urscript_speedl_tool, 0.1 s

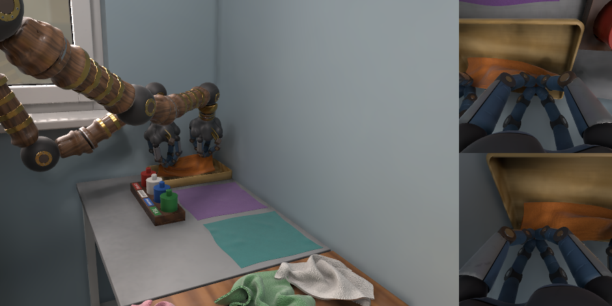R -85 474 1531, -6 90 42, -95 -18 26, 6, tips 0 -13 179, 11 -2 178, -1 13 178, -12 2 178. L -223 490 1445, 10 96 26, -29 28 -92, 8, tips 0 15 177, 13 1 177, -1 -13 177, -13 0 177. Base. Camera 1341, 1 30 96, 100 -3 0

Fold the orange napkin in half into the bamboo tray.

speedl(in_tool([0.038, -0.028, 0.004, 0.13, 0.10, -0.03]), a=5) # right
rq_move(255) # right
set_thumb([0.000, 0.000, 0.000]) # right
set_index([0.000, 0.000, 0.000]) # right
set_middle([0.000, 0.000, 0.000]) # right
set_ring([0.000, 0.000, 0.000]) # right
speedl(in_tool([0.014, 0.011, 0.014, -0.12, 0.10, -0.03]), a=5) # left
rq_move(255) # left
set_thumb([0.000, 0.000, 0.000]) # left
set_index([0.000, 0.000, 0.000]) # left
set_middle([0.000, 0.000, 0.000]) # left
set_ring([0.000, 0.000, 0.000]) # left
set_base([0.000, 0.000, 0.00])
